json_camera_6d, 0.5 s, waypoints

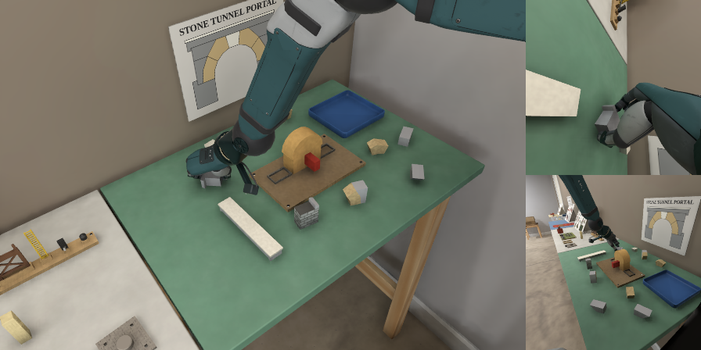R -115 2 936, 7 28 96, -100 0 8, 24, tips 15 19 124, 15 73 125, 6 44 69. Base. Camera 655, -5 -73 -69
{"arm": {"position": [-0.115, 0.002, 0.936], "rotation": [-0.022, 0.959, -0.284, -0.997, 0.000, 0.077], "gripper": 0.024, "thumb": [0.015, 0.019, 0.124], "index": [0.015, 0.073, 0.125], "middle": [0.006, 0.044, 0.069]}, "base": [0.000, 0.000, 0.000]}

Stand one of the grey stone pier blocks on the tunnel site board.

{"arm": {"position": [-0.114, 0.004, 0.935], "rotation": [0.119, 0.991, -0.055, -0.992, 0.116, -0.046], "gripper": 0.009, "thumb": [0.015, 0.023, 0.124], "index": [0.015, 0.069, 0.125], "middle": [0.006, 0.044, 0.069]}, "base": [0.000, 0.000, 0.000]}
